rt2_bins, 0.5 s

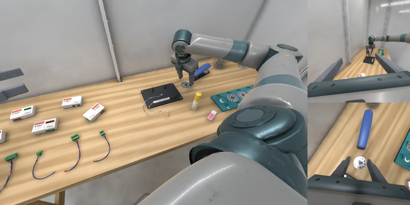R 458 -577 31, 1 -36 -93, -100 -1 -1, 66. L 620 44 258, 1 -99 -11, -99 -2 16, 128. Base. Camera 114 -52 526, 50 -43 -75, -65 -76 0

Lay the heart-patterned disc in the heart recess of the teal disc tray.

0 127 128 128 129 129 127 123 128 128 128 128 128 128 0 128 128 128
